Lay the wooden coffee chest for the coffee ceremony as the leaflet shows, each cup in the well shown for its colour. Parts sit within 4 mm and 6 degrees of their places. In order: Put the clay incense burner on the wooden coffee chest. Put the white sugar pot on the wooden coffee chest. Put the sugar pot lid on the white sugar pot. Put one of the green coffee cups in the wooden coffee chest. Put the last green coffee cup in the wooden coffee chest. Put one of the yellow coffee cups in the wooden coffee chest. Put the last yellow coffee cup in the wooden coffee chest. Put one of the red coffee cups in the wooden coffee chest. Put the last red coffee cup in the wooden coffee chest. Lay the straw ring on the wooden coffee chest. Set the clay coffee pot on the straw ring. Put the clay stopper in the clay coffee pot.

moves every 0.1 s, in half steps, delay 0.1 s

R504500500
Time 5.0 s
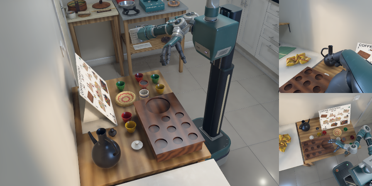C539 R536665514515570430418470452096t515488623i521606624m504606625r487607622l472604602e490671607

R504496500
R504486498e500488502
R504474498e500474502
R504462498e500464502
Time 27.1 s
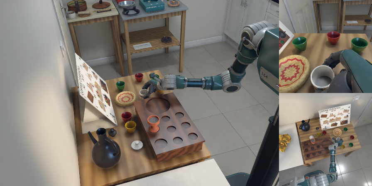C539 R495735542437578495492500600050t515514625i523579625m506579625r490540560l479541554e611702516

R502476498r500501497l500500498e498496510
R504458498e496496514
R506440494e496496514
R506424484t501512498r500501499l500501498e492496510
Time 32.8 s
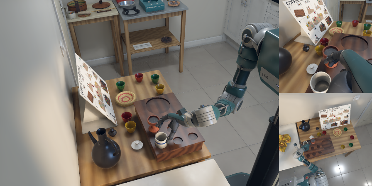C539 R515704438440578479467501595087t515496625i524598626m506597625r490541563l478540556e601705480

R504474498r500500502
Rr500500502
R502498500l500500502
Rr500500501
Rl501500501
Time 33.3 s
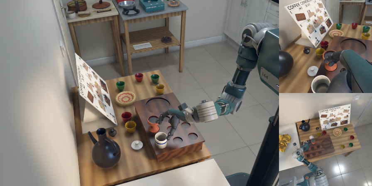C539 R515702438440578479468500595087t515496625i524598626m506598625r490541566l479539559e600705479

Rl501500501
Rm500499500
Rt501499500i498502500m499486498
Rt501496499i495505499m499460483
Rt500493498i493507498m500452464
Rt500493498i494506498m501462453
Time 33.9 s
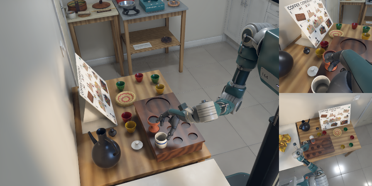C539 R515702438440578479468500595074t515492624i519602625m505560610r490541566l479539560e600705479

Ri496503499
Rt500498500
Rm500499495
Rm500500498
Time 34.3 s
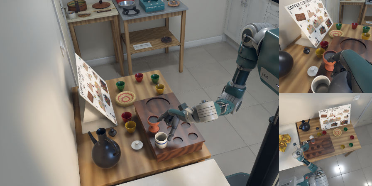C539 R515702438440578479468500595072t515488623i515605624m506543575r490540566l479539560e600705479

hold
R498492494500498500500t500510501i500495501
R490482484502494500500t500511501i500490501
R478478472502486500500t500511501i500489501
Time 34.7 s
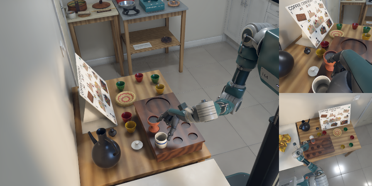C539 R513700436441578478465500594058t515497624i515598625m506543574r490541566l479539560e598704478

R464484462502476500500t500511500i500487500
R454492462502468500500t500513500i500487500
R452496469502464500500t500512500i500487500e460492518
R454502474502462500500t500502500i500498500e456490534
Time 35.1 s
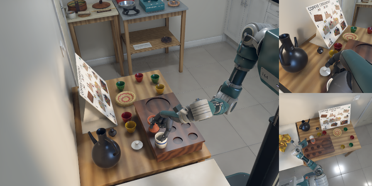C539 R503699428448579466444499583037t515511624i515582625m506543574r490540566l479539560e591703478

R456504480500462500500t500505500i500494500m500500499r500500499l500500499e449486553
R460506488500462500500t500501500i500498500m500501500r500499500l500499500e445480565
R462506494502462500500t500504500i500495500m500500501e453478565
R464508496502462500500t500503500i500497500m500500501e465480556
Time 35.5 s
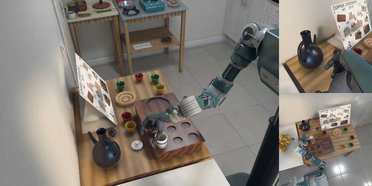C539 R495700425458579456426498567035t515512624i515580625m506544574r490540566l479539559e580699490

R468508500502462500500t500504500e473482552
R470510504502462500500i500496500m500500499r500501500l500501500
R470508508502462500500t500501500i500499500
R472510512502462500500t500502500i500497500
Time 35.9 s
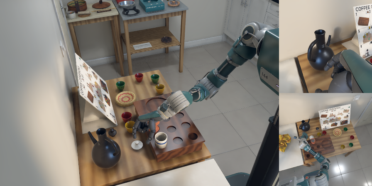C539 R489703426472581448410497544029t515516624i515576625m506544574r490540566l478539560e575695500

R474512516502462500500t500501500i500501500
R474514518502462500500
R476512520500462498500m500500501
R480514524500460498500
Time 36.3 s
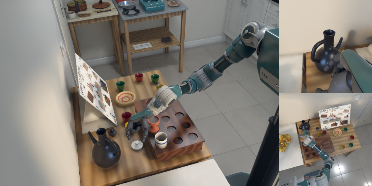C539 R483706430491582443401498514028t515517624i515577625m506544574r490540566l478539560e570689511

R482516528502462500500
R484518532502462500500
R486520536502462500500
R488522542502462500500
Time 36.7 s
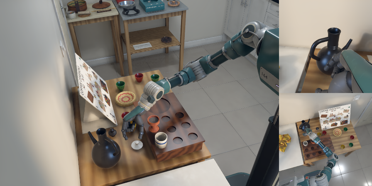C539 R480710436505582444401499489028t515517624i515577625m506544575r490540566l478539560e565681520

R490526546502462500500
R495534552502464500500
R503546558502464500500
R509556554502468500500
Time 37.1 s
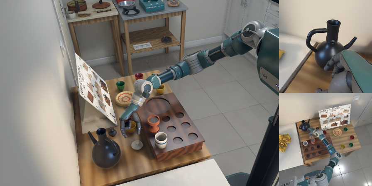C539 R479719450522583449408500460028t515517624i515577625m506544575r490540566l478539560e563676525

R512564542500476500500
R516562524500484500500
R512550510
R508532502
